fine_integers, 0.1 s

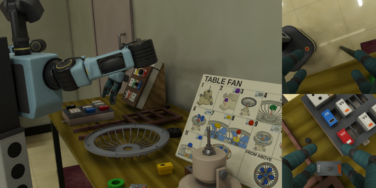R 389 -133 128, -18 41 -89, 92 40 0, 36, tips 19 -26 131, 19 26 131, -19 28 131, -19 -28 132. L 292 312 149, -17 20 -97, 77 64 0, 77, tips 19 47 131, 19 -46 131, -19 -47 131, -19 47 131. Base. Camera -727 -1148 481, 78 58 -23, 59 -81 -6
38861,-13252,12799,-14918,-22834,-3498,3594,1857,-2585,13128,1857,2629,13114,-1857,2838,13145,-1857,-2839,13190,29246,31202,14937,-12300,-26235,-1625,7707,1900,4679,13066,1857,-4648,13121,-1857,-4653,13113,-1857,4676,13137,0,0,0

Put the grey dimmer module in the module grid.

37854,-6571,12864,-20218,-18954,-5029,3621,1857,-2598,13131,1857,2647,13129,-1857,1747,12945,-1857,-1738,12890,29275,31191,14957,-12306,-26249,-1618,7697,1895,4696,13065,1857,-4657,13079,-1857,-4685,13111,-1857,4625,13109,4,-2,1
